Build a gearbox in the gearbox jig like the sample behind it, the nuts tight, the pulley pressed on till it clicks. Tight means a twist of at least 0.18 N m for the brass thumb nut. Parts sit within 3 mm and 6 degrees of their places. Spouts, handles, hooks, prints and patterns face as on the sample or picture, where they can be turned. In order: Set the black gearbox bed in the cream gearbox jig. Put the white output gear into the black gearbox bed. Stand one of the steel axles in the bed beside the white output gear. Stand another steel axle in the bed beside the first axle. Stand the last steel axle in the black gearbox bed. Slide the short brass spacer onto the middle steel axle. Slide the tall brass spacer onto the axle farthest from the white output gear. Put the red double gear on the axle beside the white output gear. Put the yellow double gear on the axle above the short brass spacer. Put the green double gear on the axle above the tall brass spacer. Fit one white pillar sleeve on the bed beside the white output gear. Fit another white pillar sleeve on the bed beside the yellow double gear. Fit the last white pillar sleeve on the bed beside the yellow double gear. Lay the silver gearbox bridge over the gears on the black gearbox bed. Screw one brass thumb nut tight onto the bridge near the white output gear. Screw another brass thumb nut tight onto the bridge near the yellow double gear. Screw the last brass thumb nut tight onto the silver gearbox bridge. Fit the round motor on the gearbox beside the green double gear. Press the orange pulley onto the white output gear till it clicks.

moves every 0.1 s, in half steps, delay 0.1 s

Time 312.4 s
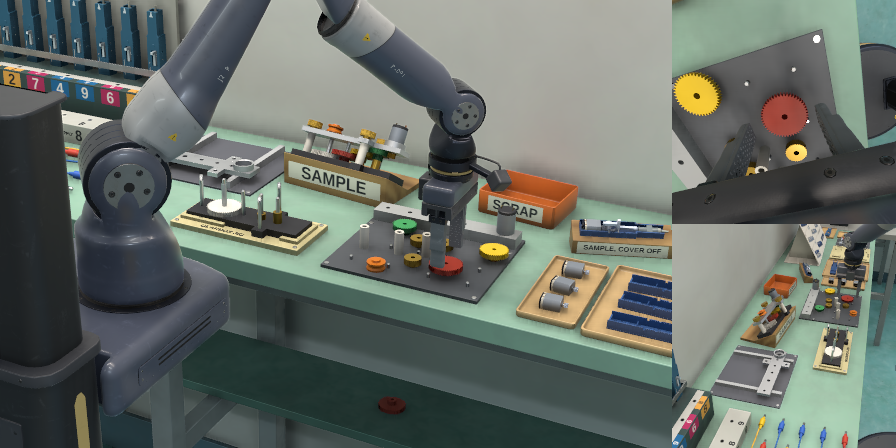C525 R547682628500600501456501410066e489564611

R498500499
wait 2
R499506498
R499514498
R500520500
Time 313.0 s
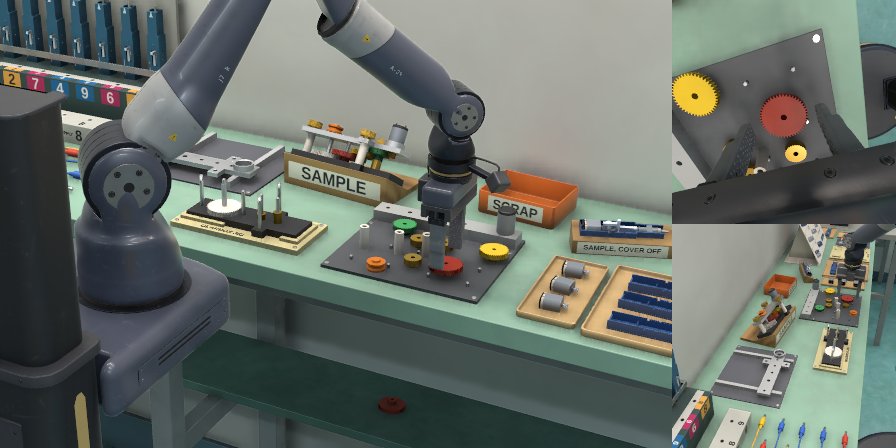C525 R547683628500600501456501410066e489564611

R498522501
R498516501
hold
R499500498
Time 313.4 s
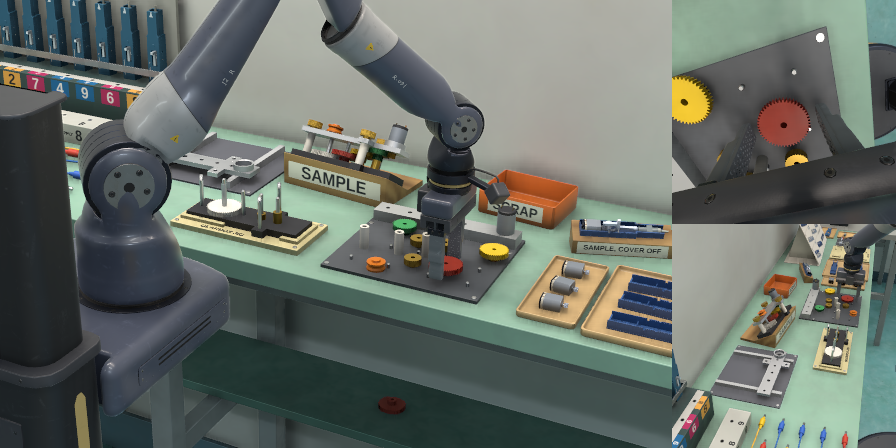C525 R547687628500600501456501410066e492566611

R499500498500500500460
R500500500500500500460
R500500500500500500460
R498498501500500500460
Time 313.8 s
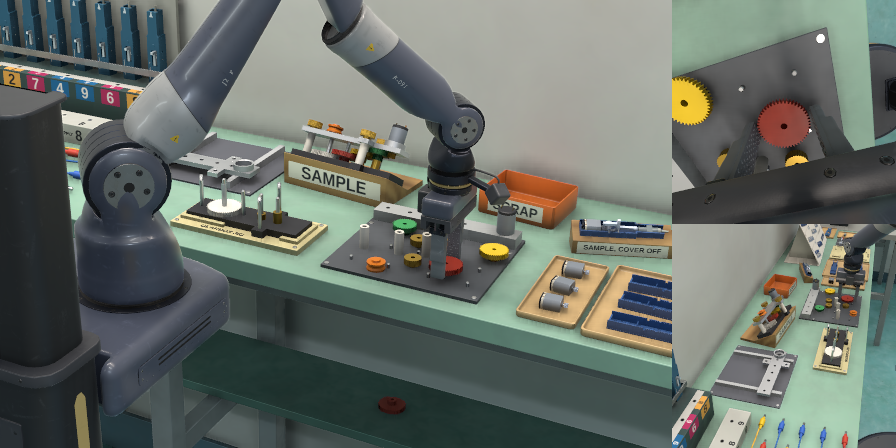C525 R547687628500600501456501410051e492567611

R498498499500500500490
R498500499500500500490
R500500500500500500490
hold
hold
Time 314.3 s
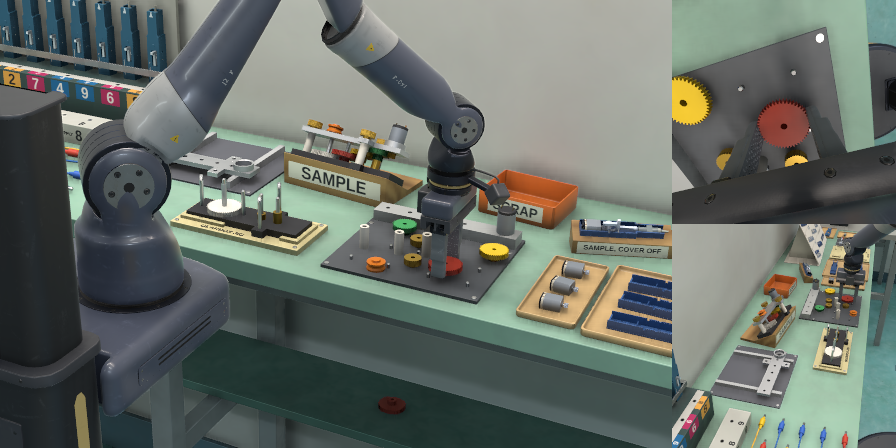C525 R547687628500600501456501410048e492567611

hold
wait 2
R496478501
R488456503
R465440516
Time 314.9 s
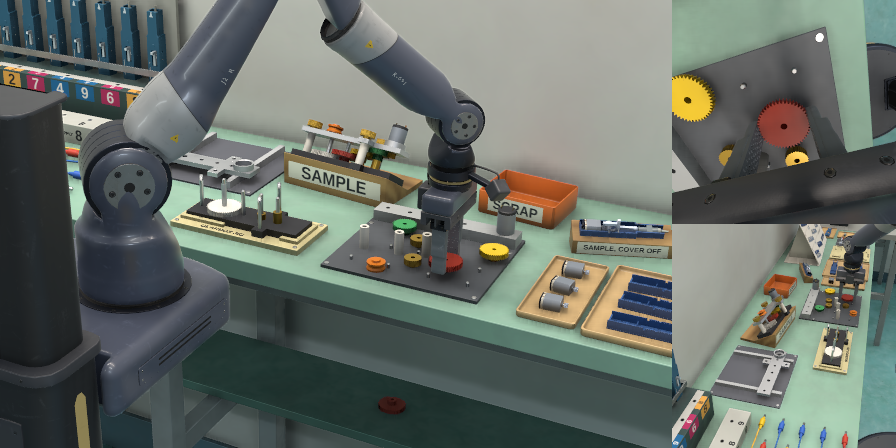C525 R547684628500600501456501410048e491566611

R440438531
R422446542
R415460544
R413470544
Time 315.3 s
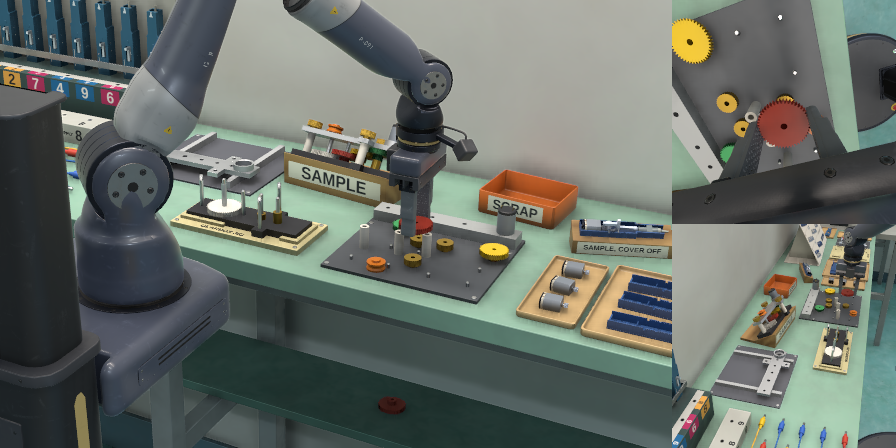C525 R533672635500600501456501410048e478557611

R409476547
R409482547
R409486547
R411488547
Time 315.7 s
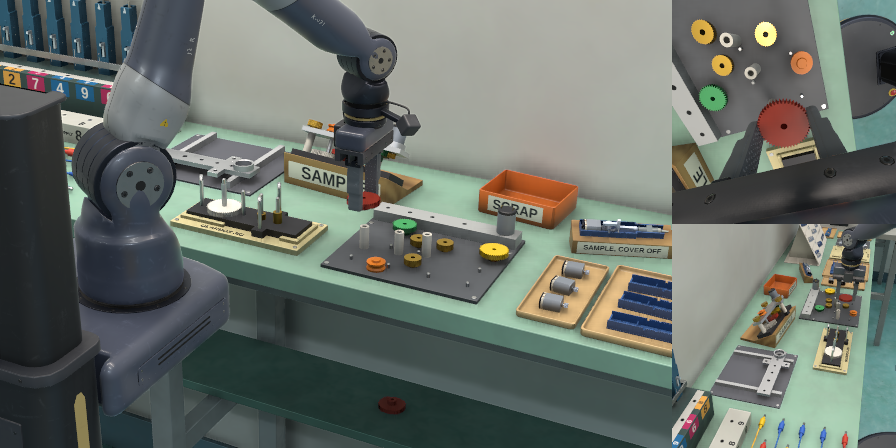C525 R513667646500600500456500410048e463551612

R412490549
R410494549
R408496550
R407500548
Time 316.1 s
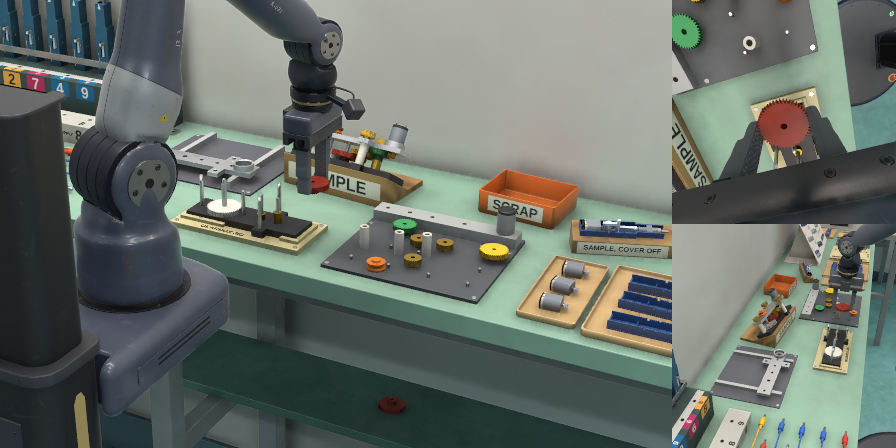C525 R493666656500600500456500410048e453548612

R411504547
R424510541
R444512530
R467514517
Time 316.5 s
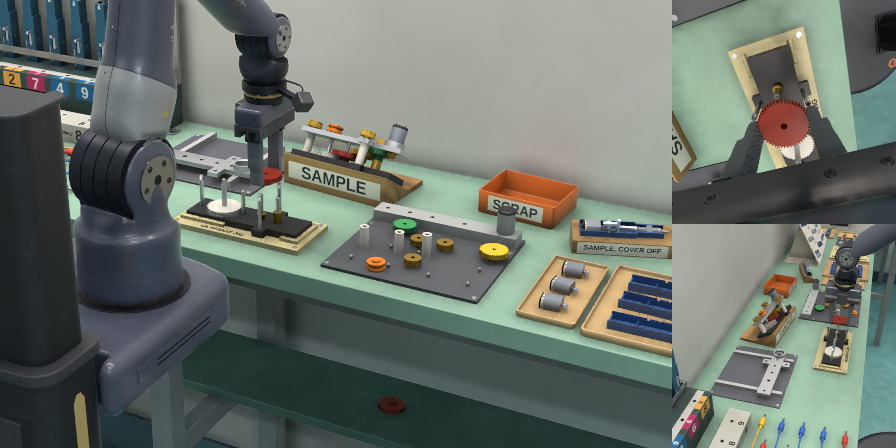C525 R476667665500600500456500410048e446547614

R484512509
hold
hold
hold
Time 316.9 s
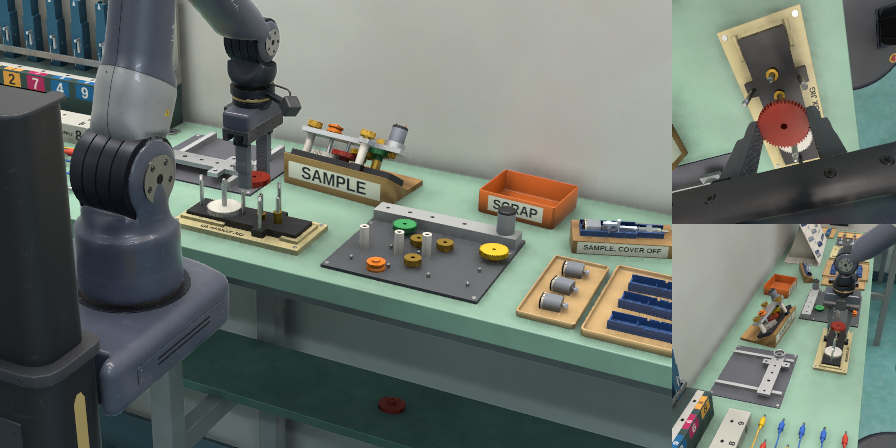C525 R472669667499600500456500410048e446548616

hold
hold
R502500499
hold
R502500499
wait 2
R498500501
R494500502
R491500505
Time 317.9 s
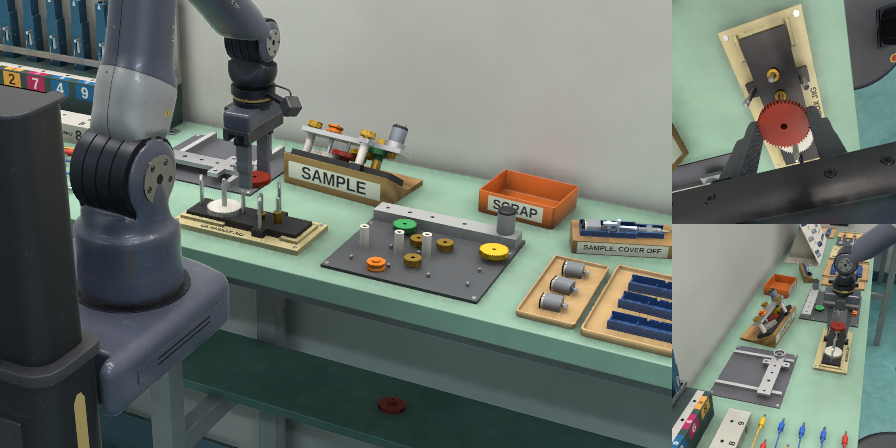C525 R472669667499600500456500410048e446548616

R491500505
R491500505
R490500503
R490502503
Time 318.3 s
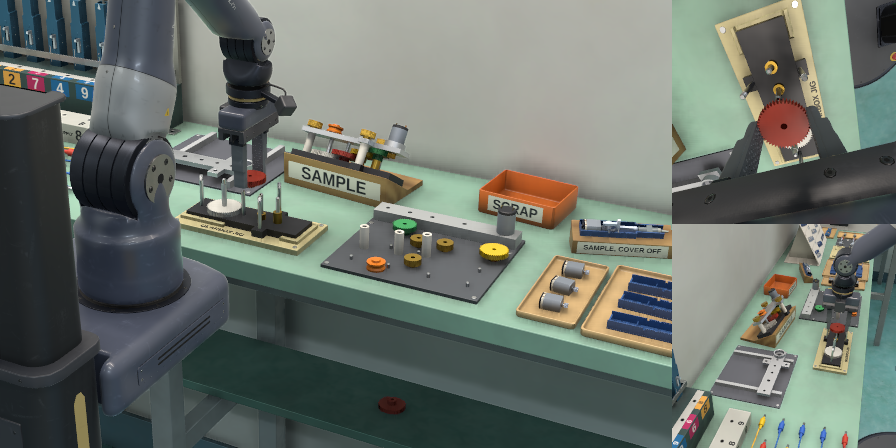C525 R470669668500600500456500410048e446548617

R491502505
R491504505
R490506503
R494506502
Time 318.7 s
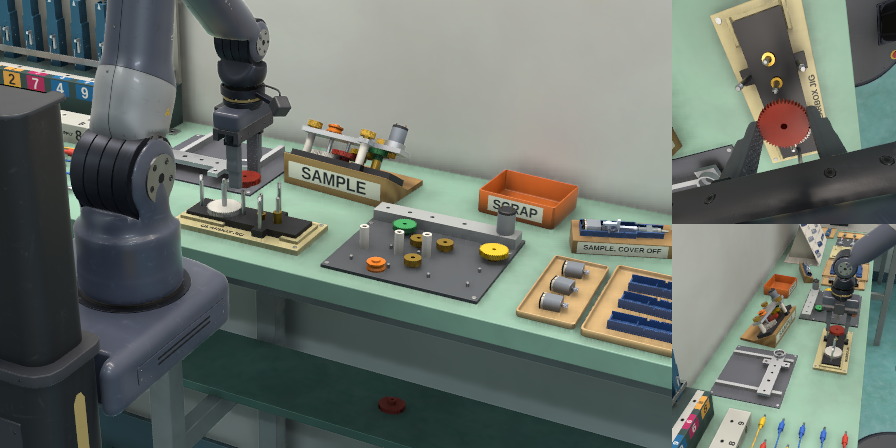C525 R468670669500600500456500410048e445548618

R498506501
R500506500
R500506500
R500508500
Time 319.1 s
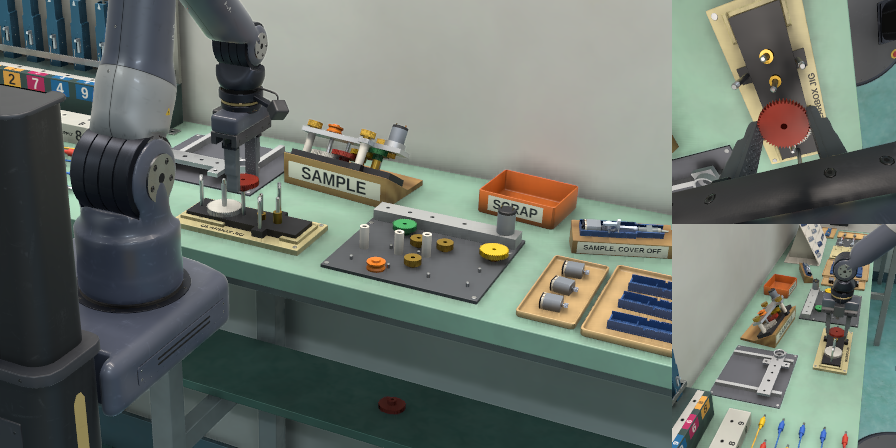C525 R467672669499600500456500410048e446549619

R501510498
R501510498
R499510498
R500510500
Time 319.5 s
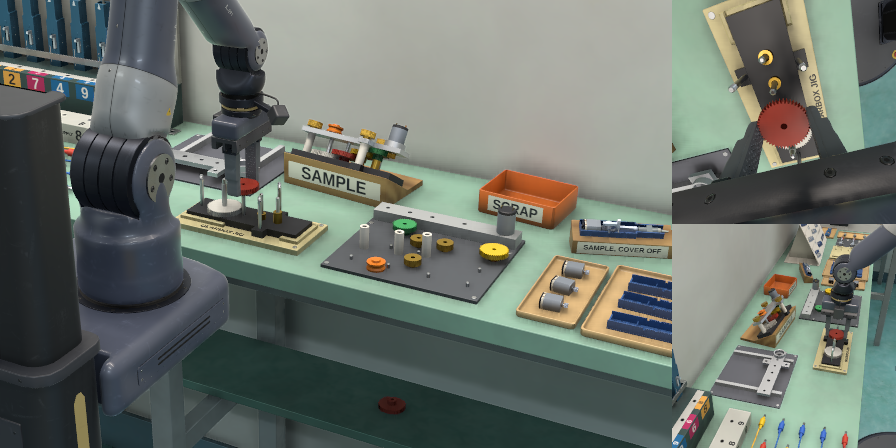C525 R467674669499600500456500410048e446549621

R500512500
R500510500
R499510498
R501510498
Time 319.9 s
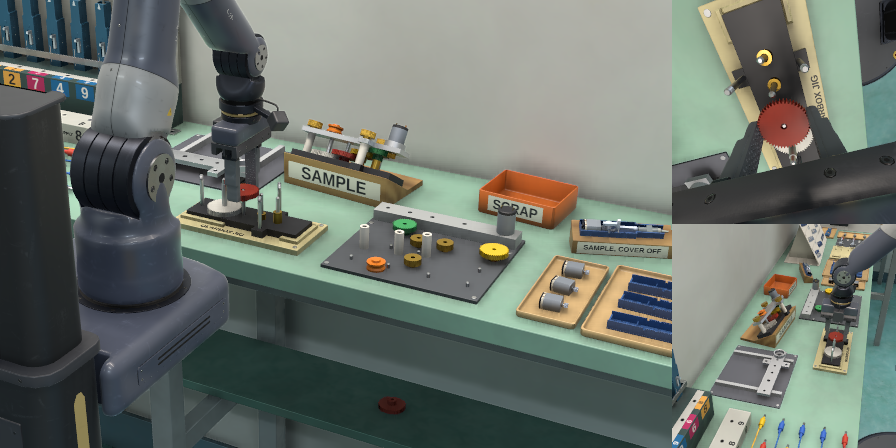C525 R467676670500600500456500410048e447550623

R502512499
R500512500
R500510500
R499510498
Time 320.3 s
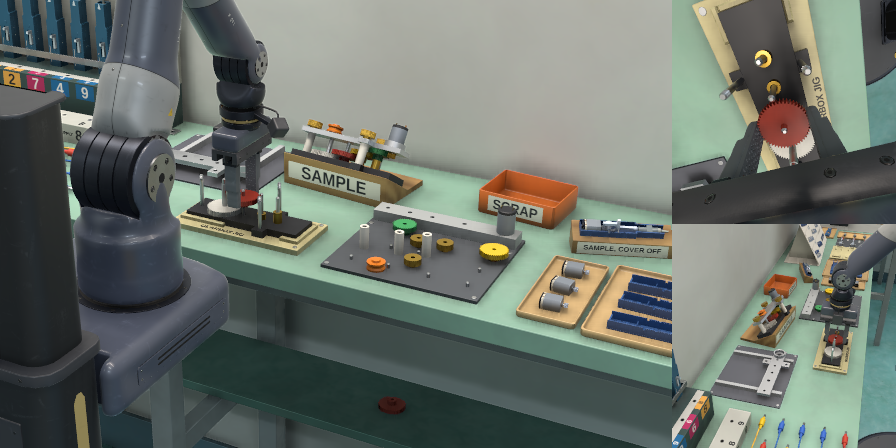C525 R467679670499600500456500410048e448551625

R501510498
R502510499
R500510500
R500510500
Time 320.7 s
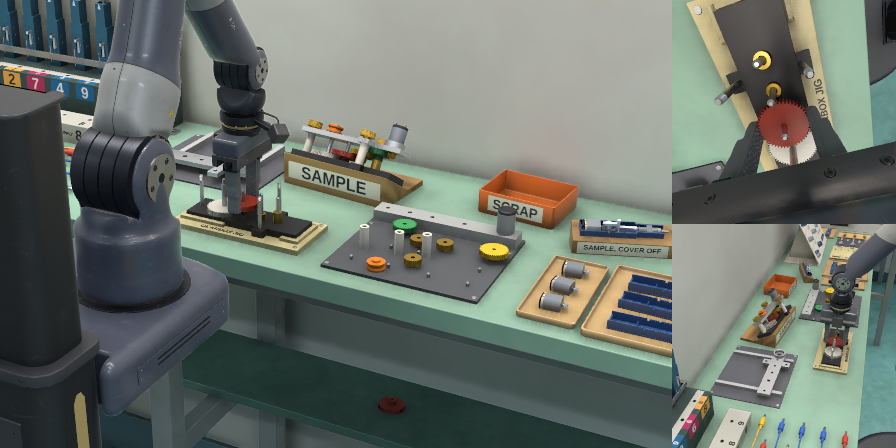C525 R467681670499600500456500410048e449552627

R500508500
R500506500
hold
hold
R500500500
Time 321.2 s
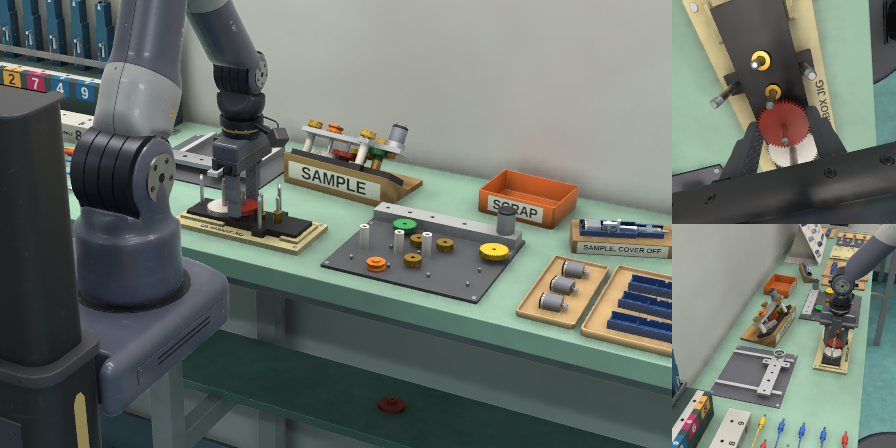C525 R467683670500600500456500410048e450553629

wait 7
R500500500500500500512
hold
hold
hold
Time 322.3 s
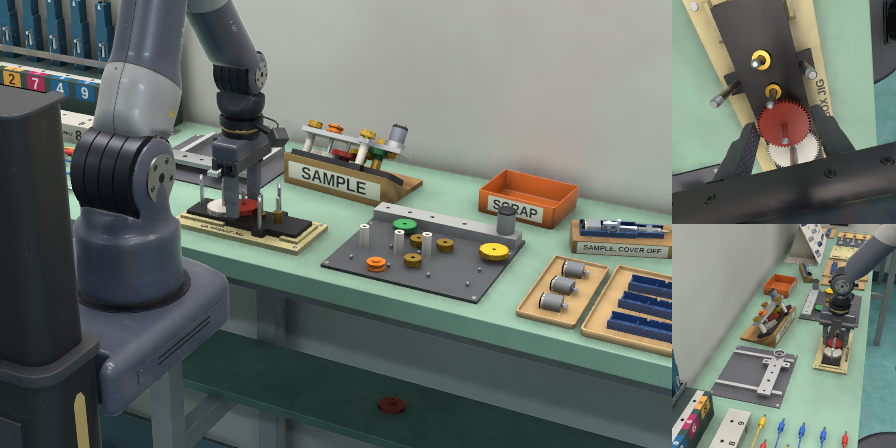C525 R467683670500600500456500410060e450553629

R501498498
hold
hold
hold
R501478498
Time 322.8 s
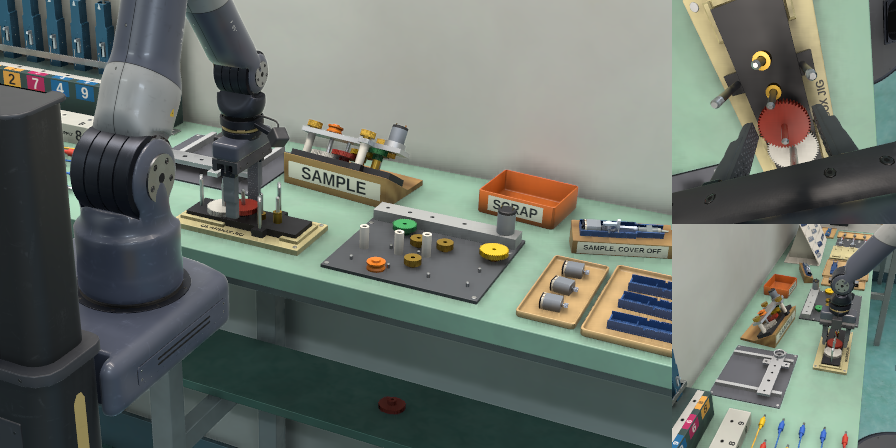C525 R467683670500600500456500410060e450553629

R507454496
R526432491500496500500
R550424484500492500500
R572436476500490500500
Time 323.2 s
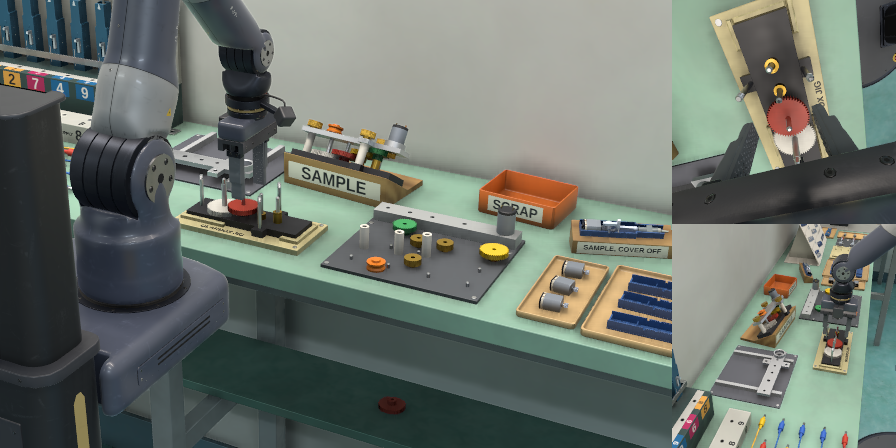C525 R471672669500600500458500409060e448550621

R590454471500488500500
R599472469500486500500
R601482468499484498500
R603494468499484498500
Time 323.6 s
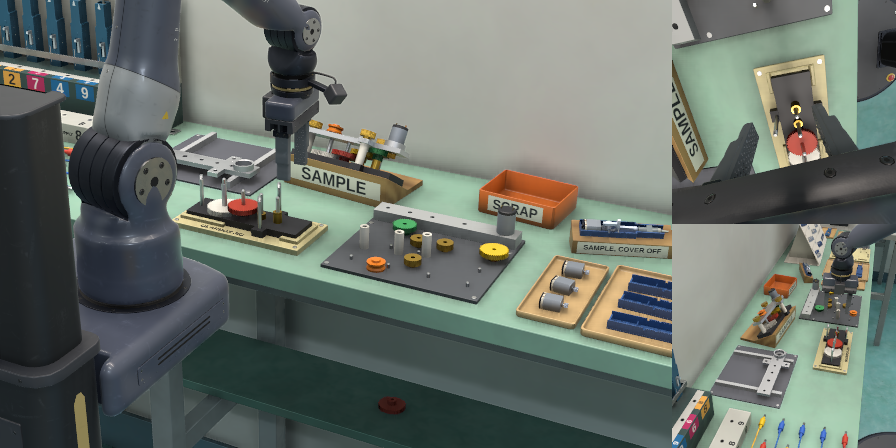C525 R490663663499600501466501406060e450548614

R603502468498484499500
R603508468498484499500
R603512468499484498500
R601516466500486500500
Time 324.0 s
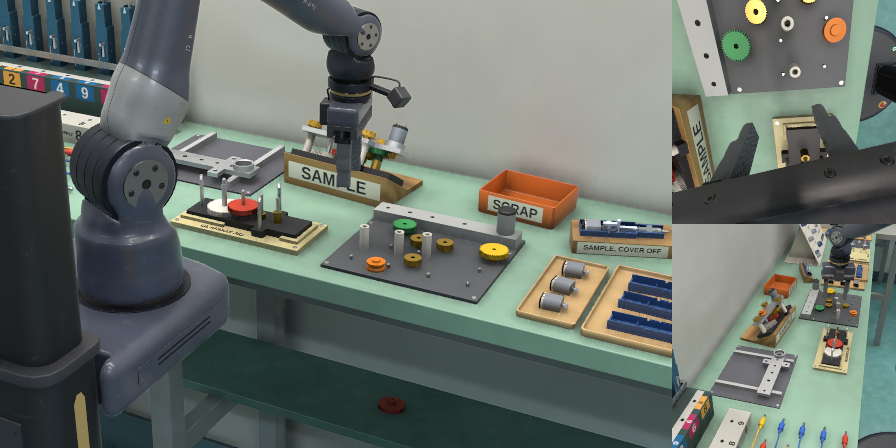C525 R513663657500600501478500402060e460551616

R599518469500486500500
R599522469499484498500
R599524469499484498500
R597526469499486498500
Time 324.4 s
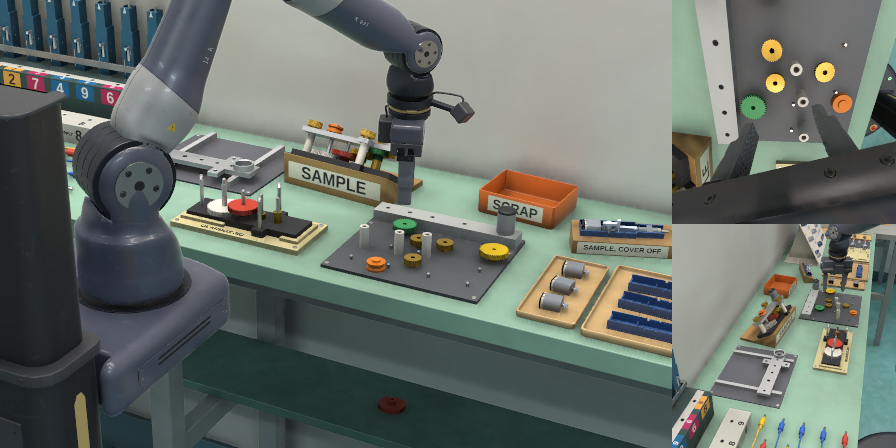C525 R535668650499600501490501401060e474557617

R595530470499486498500
R595536470500484500500
R590538473500486500500
R573536478499488498500
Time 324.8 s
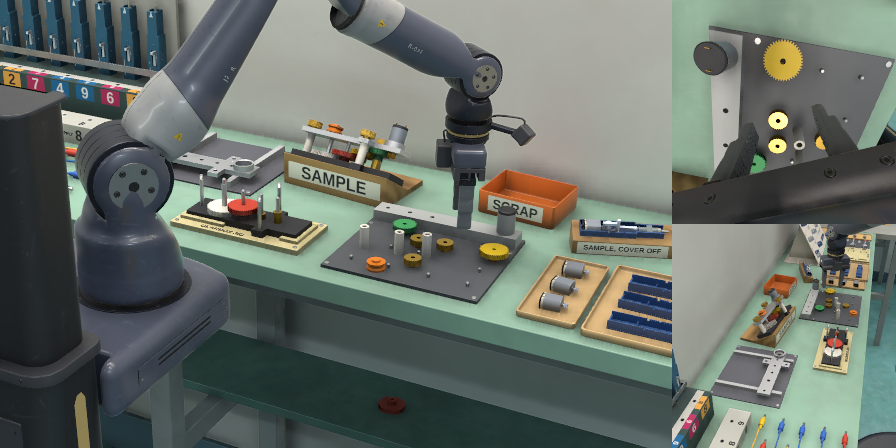C525 R556675644499600501501501400060e490567617

R553534481499490498500
R528526490
R512516497
R502506499
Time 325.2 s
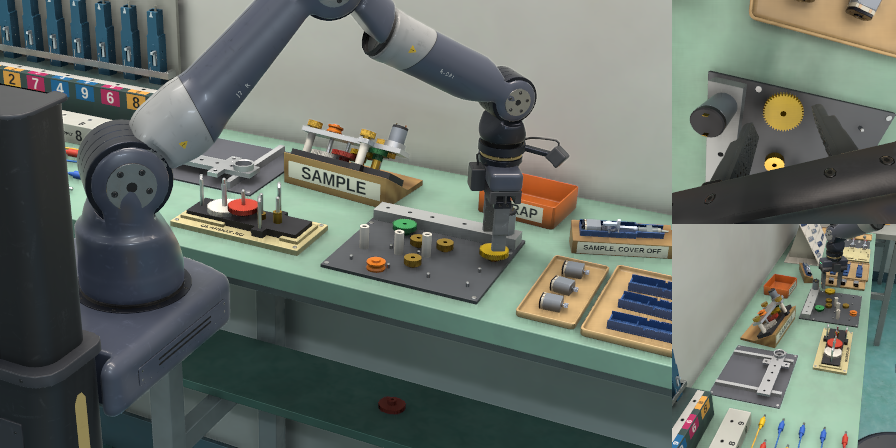C525 R566681641499600500506501400060e500576617

hold
hold
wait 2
R496498499
hold
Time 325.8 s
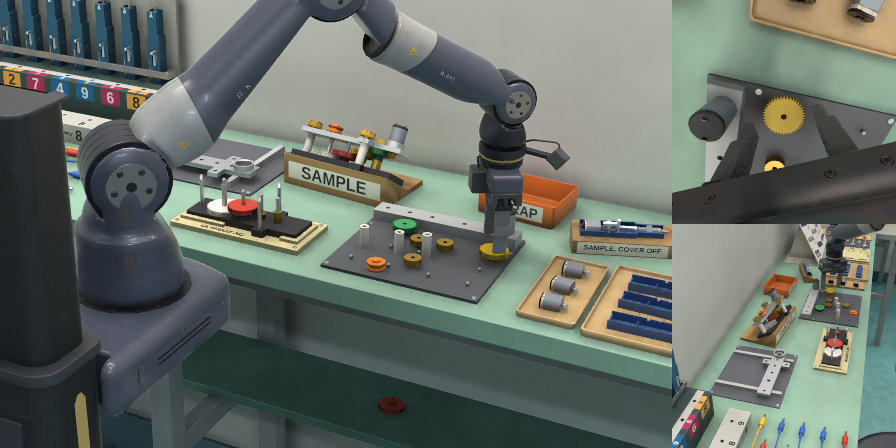C525 R567682641500600500506500400060e500576617

hold
hold
R498506501
R498514501
R498520501
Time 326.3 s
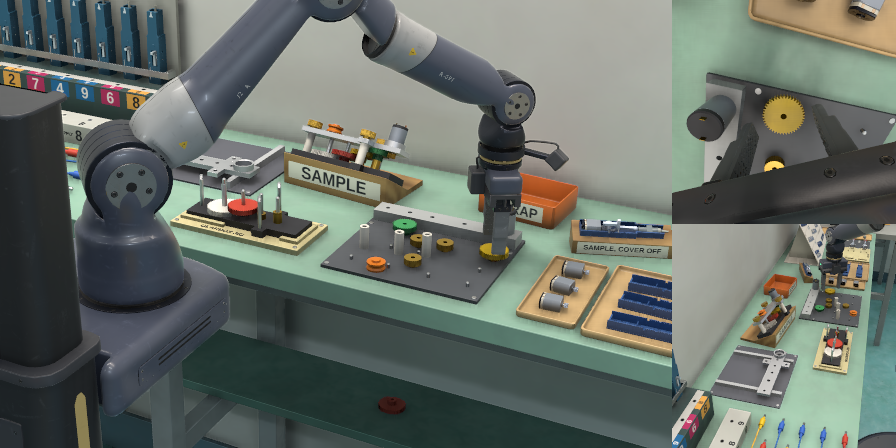C525 R566683641500600500506500400060e500576617

R498522499
R498516499
hold
R500500500
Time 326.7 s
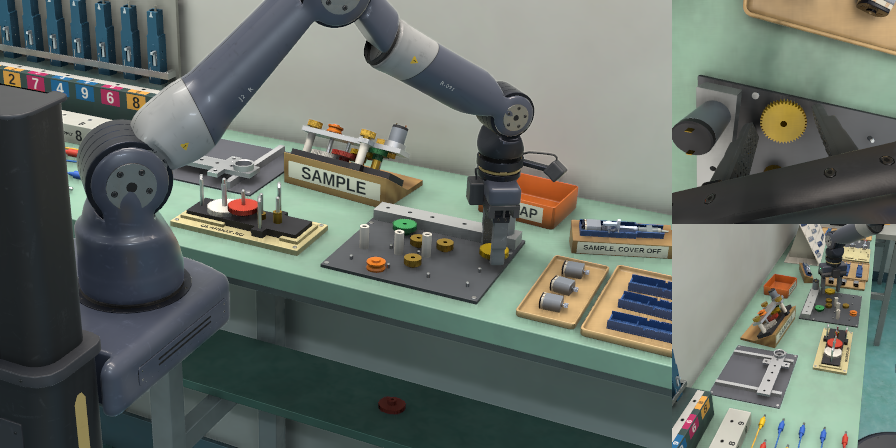C525 R566687641500600500506500400060e502578618

R500500500502500499460
R498498501502500499460
R498498499500500500460
R498498499500500500460
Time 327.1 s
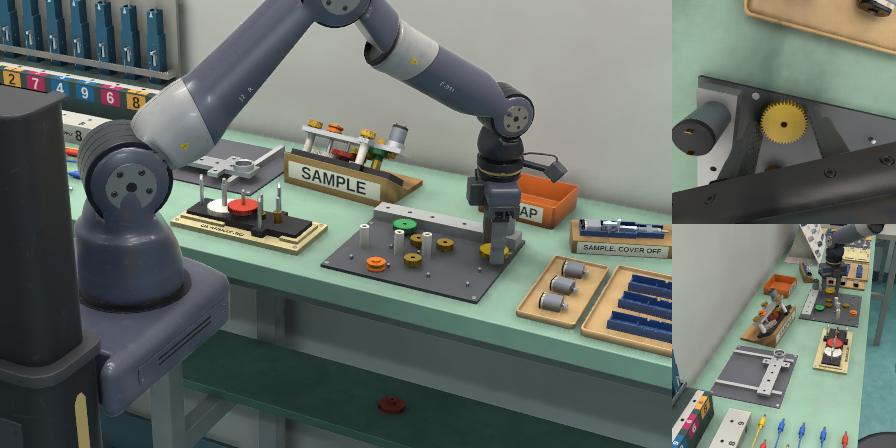C525 R566687641500600501506501400046e502578618

R500498500500500500460
R500498500500500500490
R498500499500500500490
R498500499500500500490
hold
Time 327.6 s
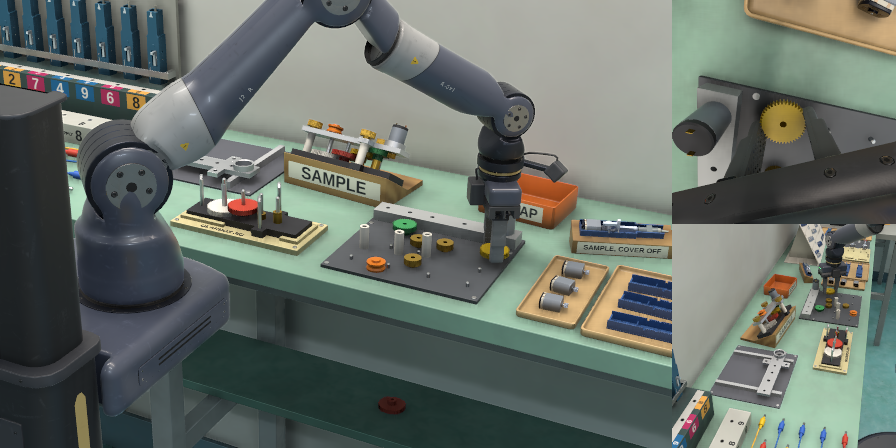C525 R566687641500600501506501400041e502579618

hold
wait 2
R486482502500504500500
R471462506500508500500
R444452515499512498500
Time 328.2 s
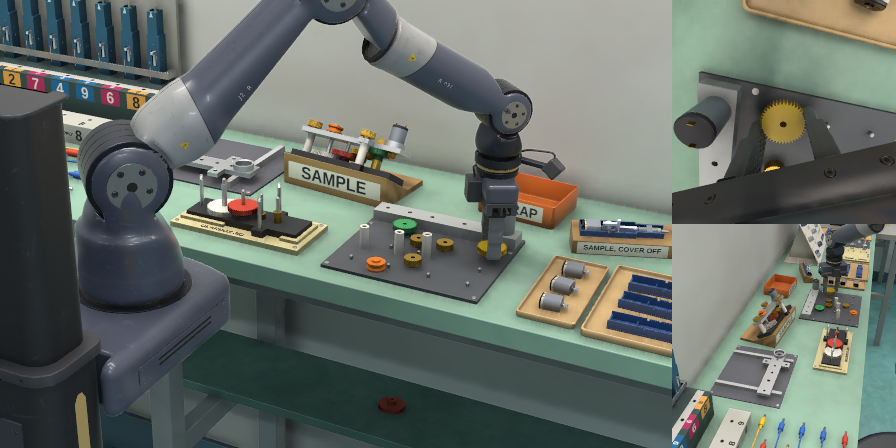C525 R565684641500600501504501400041e501577618

R417454523500516500500
R404460526500518500500
R402466527500518500500
R400472527501516502500
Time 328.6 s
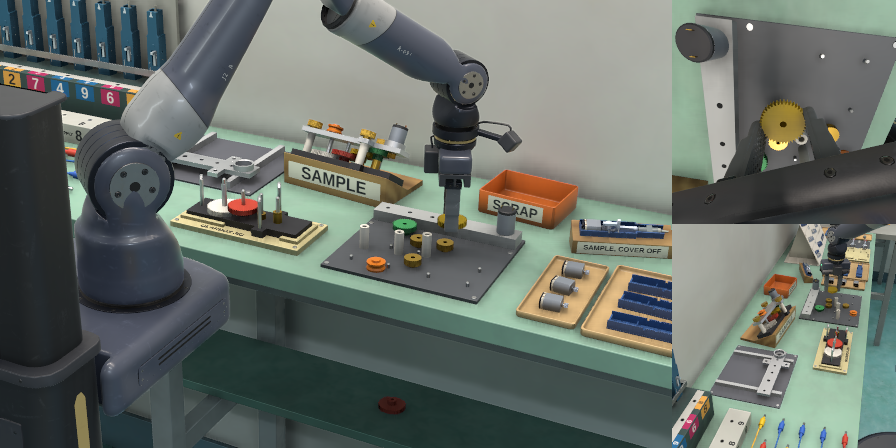C525 R547675646501600501492501400041e488566618

R402476527501516502500
R398478528501516502500
R398480528500516500500
R400484527500518500500
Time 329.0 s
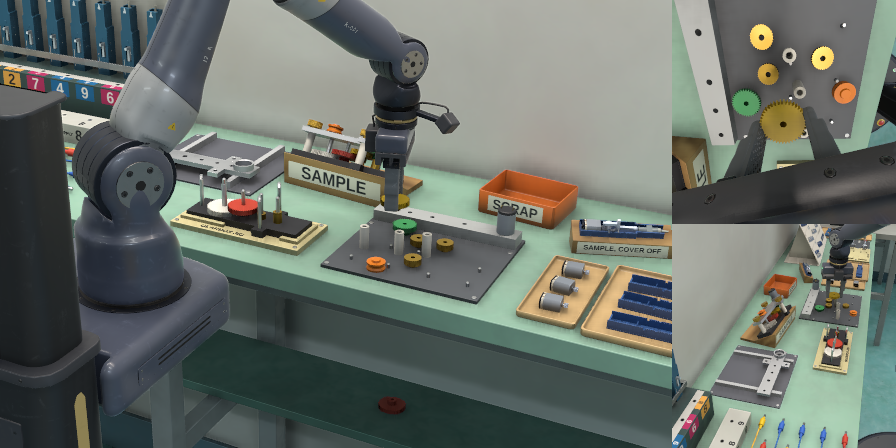C525 R525670652500600501480501402041e473557618

R398486528501518502500
R398488528501516502500
R400488527501516502500
R398492528501516502500
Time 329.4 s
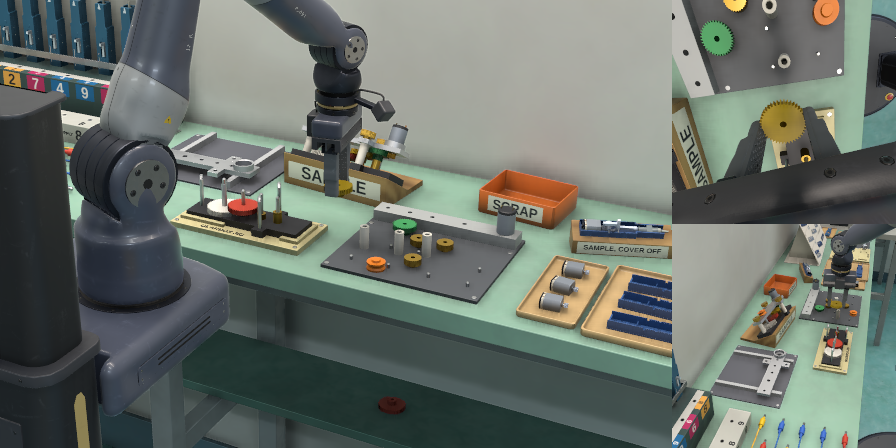C525 R502668658500600500467500405041e460551617

R402496527501516502500
R417502523500514500500
R436506517502512499500
R461508510
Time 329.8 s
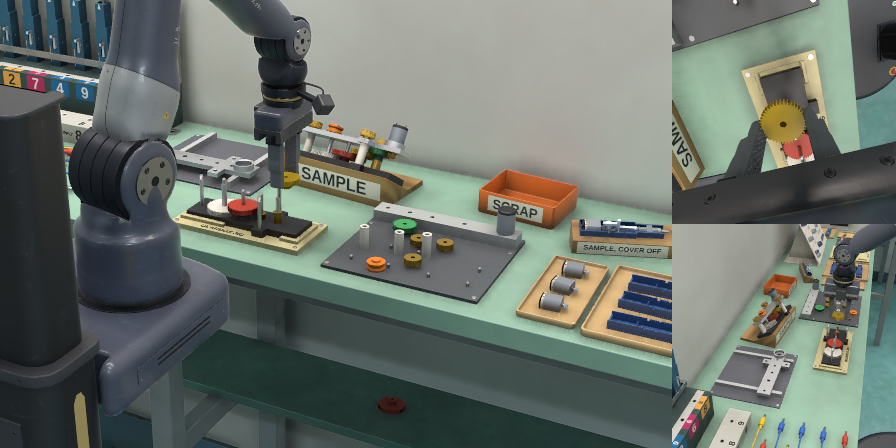C525 R483667663501600500457500410041e450548615

R481508505
R492506502
hold
hold
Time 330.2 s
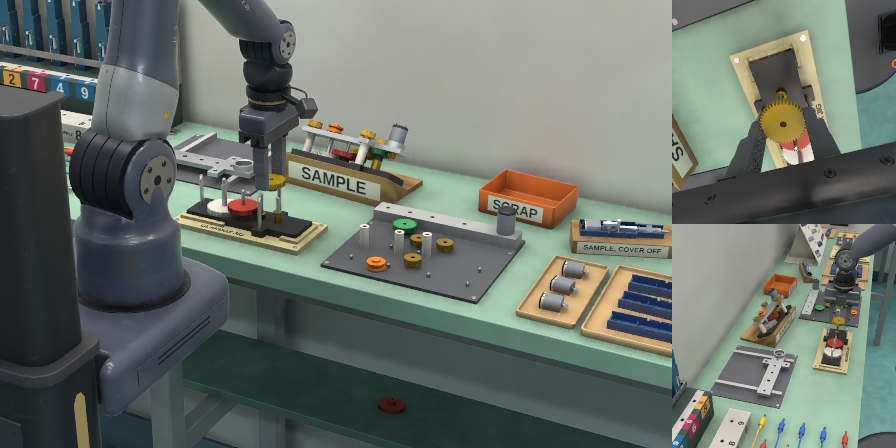C525 R479669664500600501455501411041e448548616

hold
hold
hold
R504500499
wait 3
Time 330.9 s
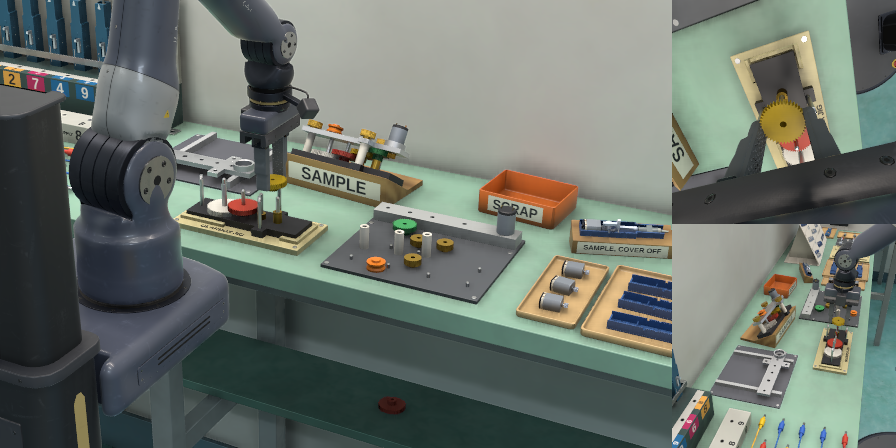C525 R479669664500600501455501411041e448548616

R498500501
R494500502
R490500503
R490500503
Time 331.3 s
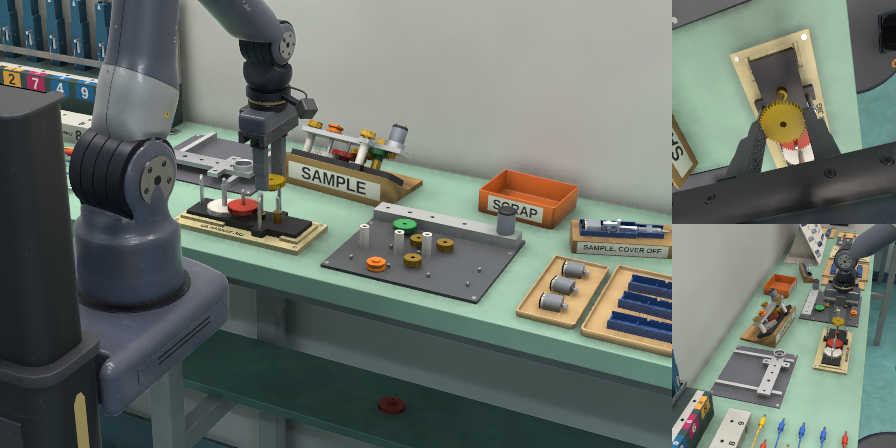C525 R478669665500600501456501410041e448548616

R491502505
R491502505
R491502505
R491504505
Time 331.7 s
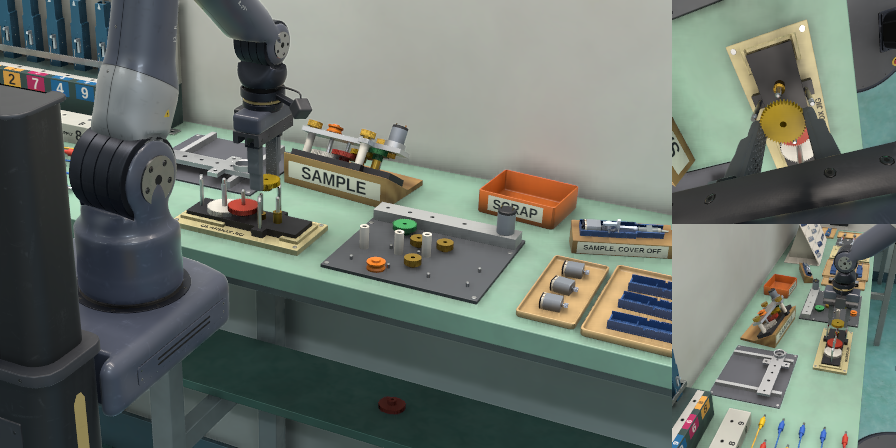C525 R476670666500600501455501410041e448548616

R490506503
R492506502
R498506501
R500506500
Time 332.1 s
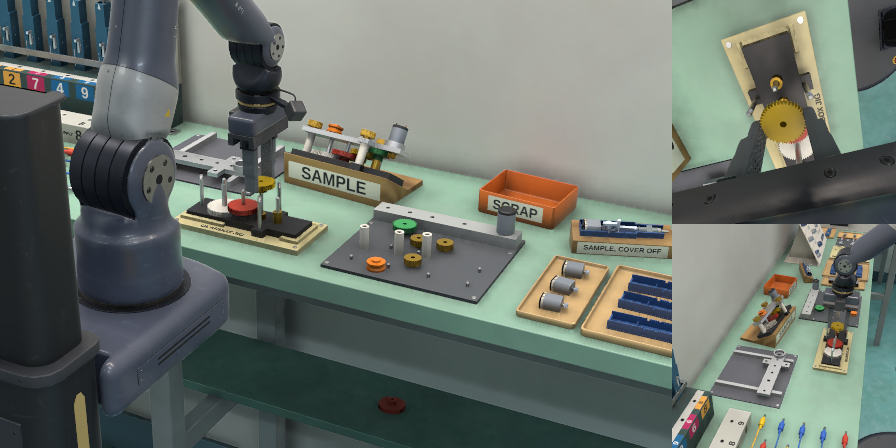C525 R474671666500600501455501410041e447548618

R500506500
R500506500
R501508498
R501510498
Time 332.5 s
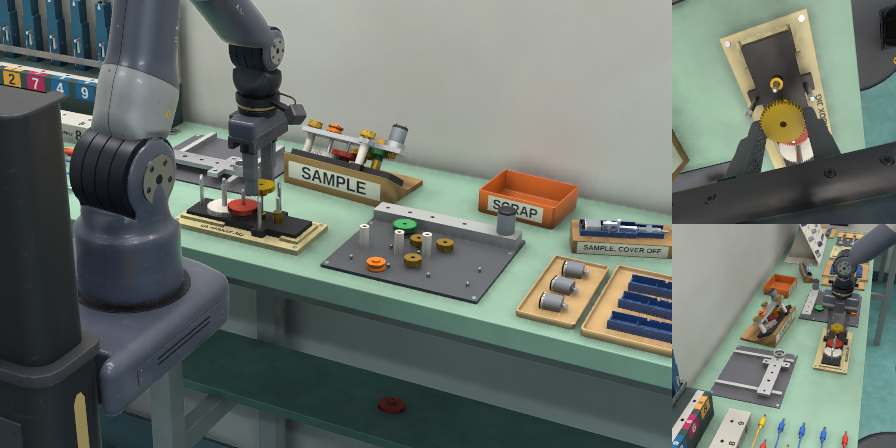C525 R474673667500600501455501410041e448549619

R499512498
R499512498
R499510498
R500510500
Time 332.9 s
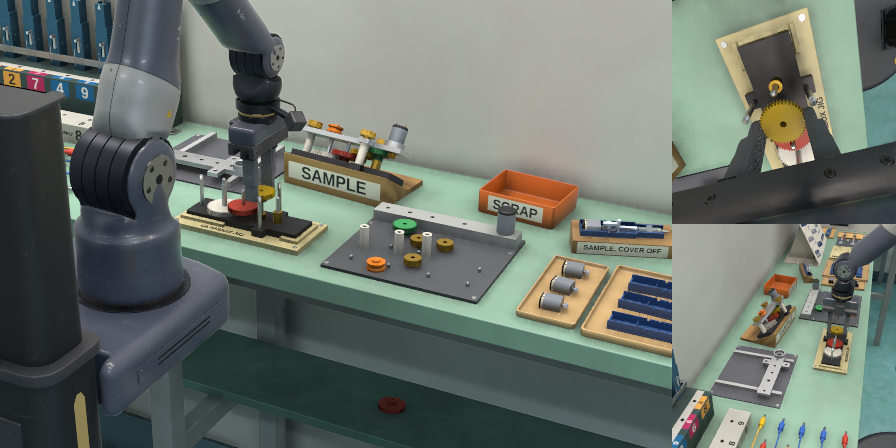C525 R474675666500600501455501411041e449550621

R500510500
R499510498
R499512498
R502512499
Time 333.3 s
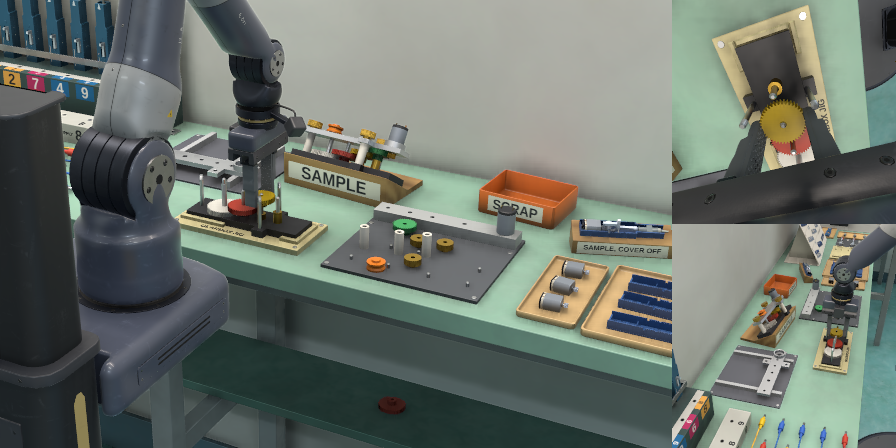C525 R474678666500600501455501411041e450550622

R502510499
R500510500
R499510498
R499506498
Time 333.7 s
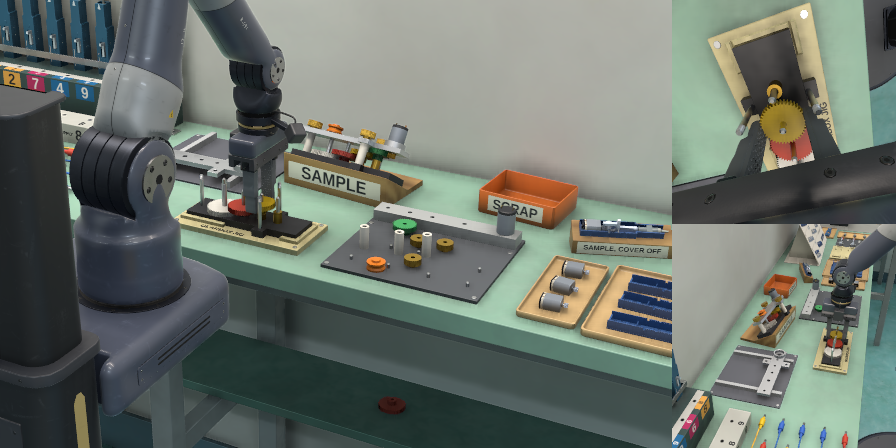C525 R474680667500600501455501411041e452551625

R502504499
hold
R500502500
R500502500500500500500
hold
R500500500
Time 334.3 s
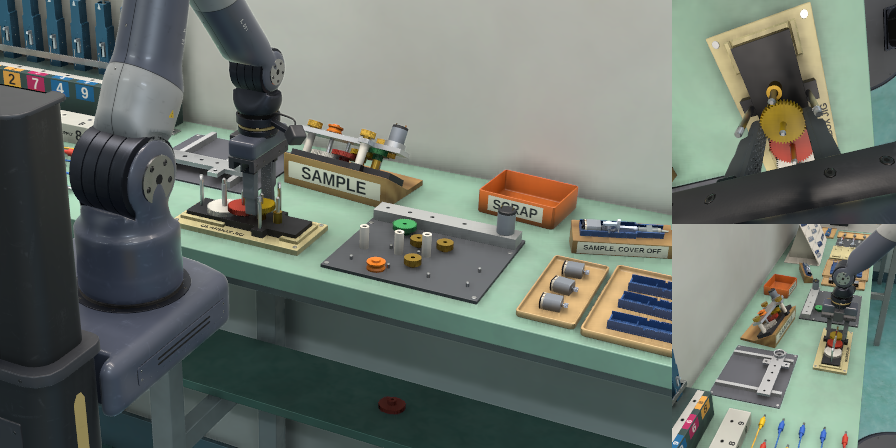C525 R474681666500600500455500411041e452552625

hold
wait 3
R499500498500500500512
hold
hold
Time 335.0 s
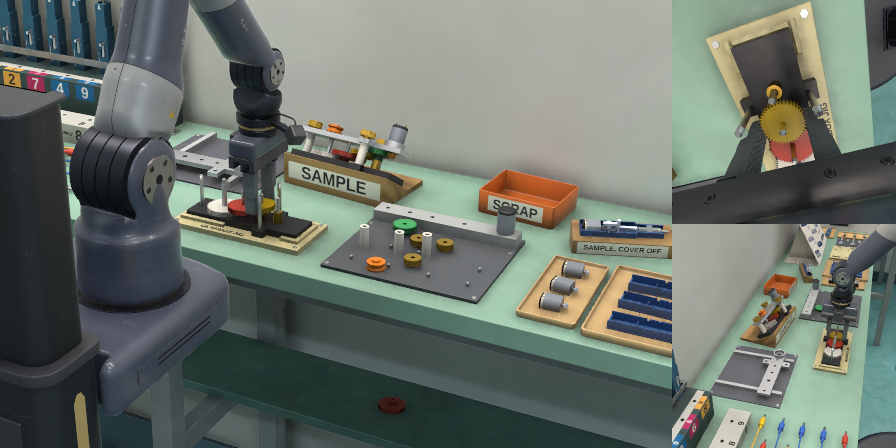C525 R474681666500600500455500411046e452552625

R502498499
hold
hold
hold
R499480498
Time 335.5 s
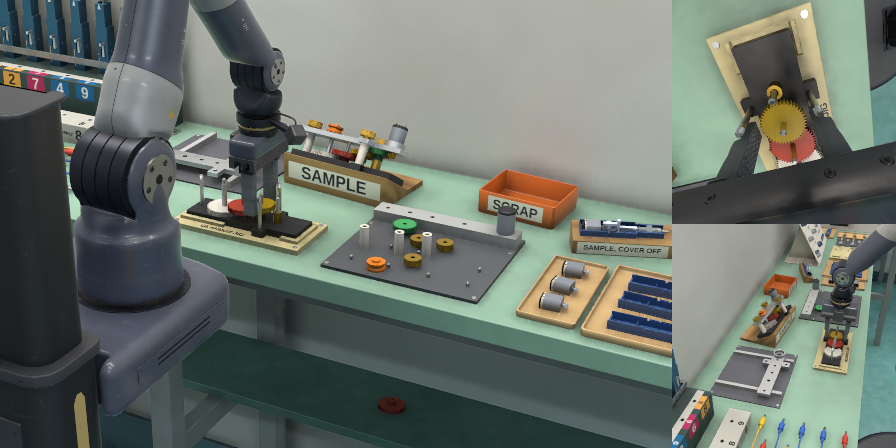C525 R474680667500600500455500411053e452552625

R502458499
R506434498
R515424496500502500500
R548450493500516500500
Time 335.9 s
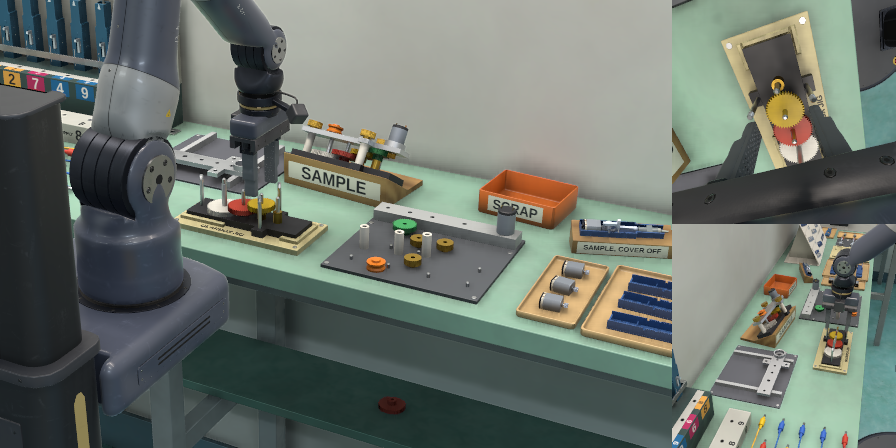C525 R475670666500600501455501411053e448549619

R581484493500532500500
R597508492498548501500
R597516490500558500500
R597520490500562500500
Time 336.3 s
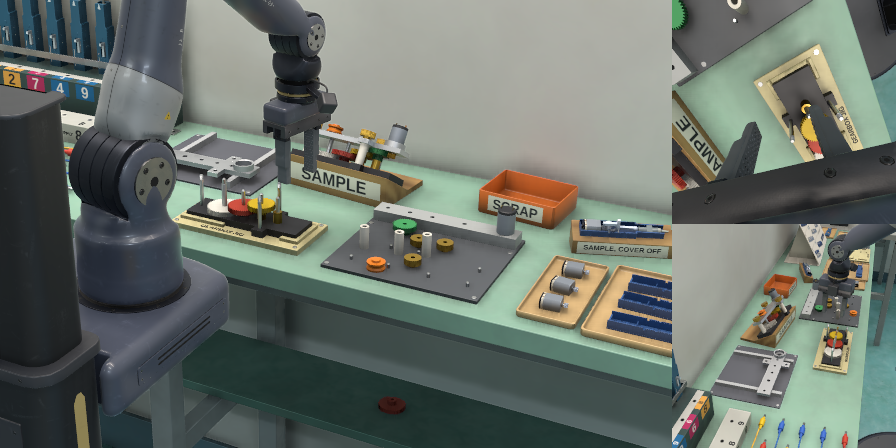C525 R492667665500600500433500426053e452549617

R597524490500562500500
R595528491499564498500
R591528492499562498500
R591530492499562498500
